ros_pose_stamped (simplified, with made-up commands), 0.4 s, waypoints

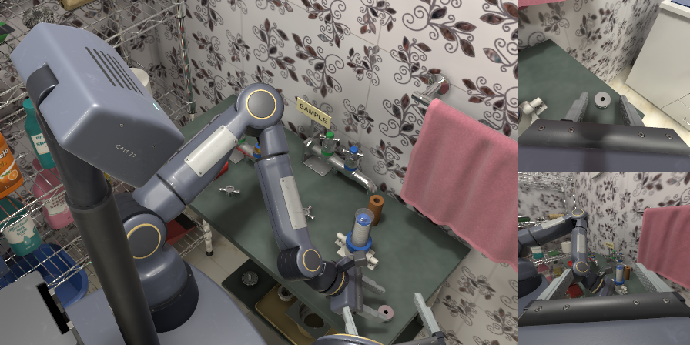R 309 -210 293, 45 89 -7, 89 -44 5, 110. L 431 -129 56, 59 -52 -62, -66 -75 0, 54. Base. Camera -113 -440 1123, 39 53 -75, 80 -60 0
right_pose: {position: {x: 0.3094, y: -0.2102, z: 0.2933}, orientation: {x: -0.612, y: -0.401, z: -0.590, w: 0.342}}
right_gripper: {position: 0.1100}
left_pose: {position: {x: 0.4313, y: -0.1294, z: 0.0557}, orientation: {x: 0.841, y: -0.320, z: 0.408, w: 0.153}}
left_gripper: {position: 0.0535}
base: {forward: 0.0000, left: 0.0000, turn_left: 0.000}

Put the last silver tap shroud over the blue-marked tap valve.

right_pose: {position: {x: 0.3096, y: -0.2101, z: 0.2933}, orientation: {x: -0.611, y: -0.402, z: -0.590, w: 0.342}}
left_pose: {position: {x: 0.4441, y: -0.1390, z: 0.0218}, orientation: {x: 0.842, y: -0.320, z: 0.407, w: 0.153}}
base: {forward: -0.0001, left: 0.0001, turn_left: 0.000}
